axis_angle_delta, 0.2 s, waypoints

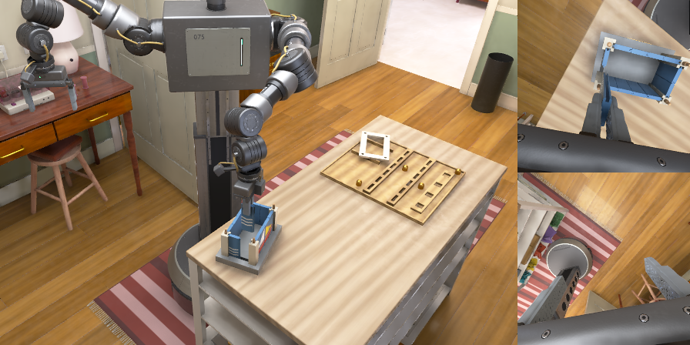R 344 -507 445, 0 0 -100, 0 -100 0, 110. L 624 47 238, 0 0 -100, -87 49 0, 8. Base. Camera 1622 -82 1141, -79 12 -61, 13 99 3

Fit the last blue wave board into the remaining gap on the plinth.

right position: 0.0 0.1 0.0
left position: 0.3 -0.5 -2.5; rotation: -0.51 -0.81 0.30 0.4; gripper: 0.0
base: 0.0 0.0 0.0
